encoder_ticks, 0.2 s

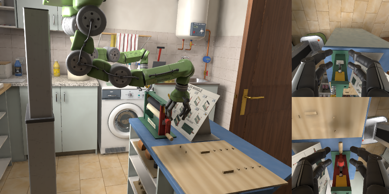R joints 9 -16 77 42 145 130 -46, 507 -219 170, 3 19 -98, -99 14 0, 49, tips 18 -32 147, 18 33 147, -18 33 147, -18 -33 147. L joints 22 24 54 19 145 129 -73, 583 343 192, -3 -23 -97, 99 -13 0, 39, tips 19 28 147, 18 -28 147, -18 -28 146, -18 28 147. Torso joints 827. Base. Camera -118 -1154 524, 42 88 -23, 91 -42 6
2156,1865,2925,2531,3694,3524,1528,49,18,-32,147,18,33,147,-18,33,147,-18,-33,147,2294,2319,2663,2260,3702,3515,1213,39,19,28,147,18,-28,147,-18,-28,146,-18,28,147,827,0,0,2048

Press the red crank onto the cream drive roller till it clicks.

2176,1866,2982,2499,3632,3583,1462,49,18,-33,147,18,33,147,-18,33,147,-18,-33,147,2299,2336,2665,2247,3684,3524,1201,40,19,27,147,18,-28,146,-18,-28,146,-18,28,146,827,0,0,2048
